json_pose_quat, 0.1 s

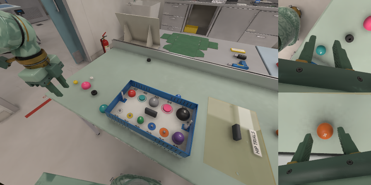R 420 -580 39, -1 0 -100, 100 -8 -1, 52. L 411 353 162, 1 0 -100, 100 8 1, 36. Base. Camera 193 11 456, 64 9 -76, 14 -99 0
{"right": {"position": [0.420, -0.580, 0.039], "rotation": [0.002, -0.733, -0.680, 0.005], "gripper": 0.052}, "left": {"position": [0.411, 0.353, 0.162], "rotation": [0.004, 0.679, 0.734, 0.002], "gripper": 0.036}, "base": [0.000, 0.000, 0.000]}

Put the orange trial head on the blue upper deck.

{"right": {"position": [0.421, -0.581, 0.024], "rotation": [0.001, -0.733, -0.680, 0.004]}}
